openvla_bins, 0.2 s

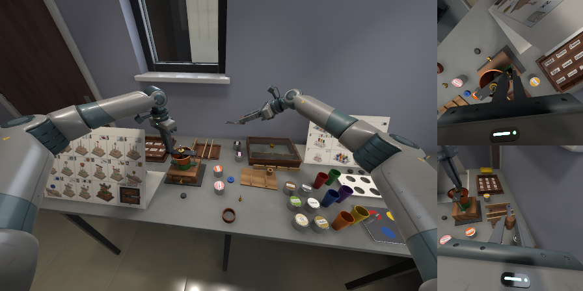R 131 -140 781, -72 21 66, 48 -54 69, 27. L -243 17 720, 0 79 61, -80 -36 47, 13. Base. Camera 641, 0 -79 -62

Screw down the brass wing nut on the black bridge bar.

128 128 128 128 128 128 0 128 128 128 128 128 128 76 128 128 128
